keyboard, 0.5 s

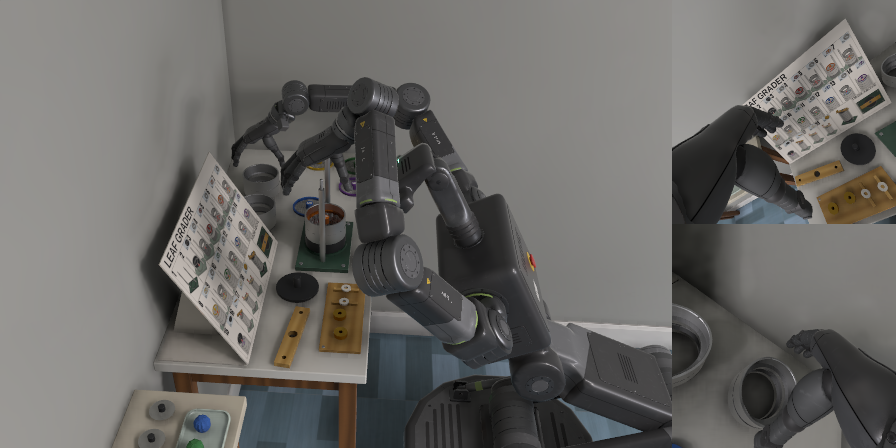R -213 1035 1707, 0 100 0, -100 0 8, 96, tips 15 -18 120, 21 111 121, 4 112 122, -13 113 118, -28 110 98. L -37 782 1209, 0 100 0, 100 0 -8, 96, tips 15 12 123, 21 -106 124, 4 -106 125, -13 -107 122, -28 -104 102. Base. Camera 1132, 0 59 81, 100 0 0

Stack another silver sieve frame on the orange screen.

R> f33 thumb 0 7 3 index 0 -5 3 middle 0 -6 3 ring 0 -6 3 little -1 -8 6
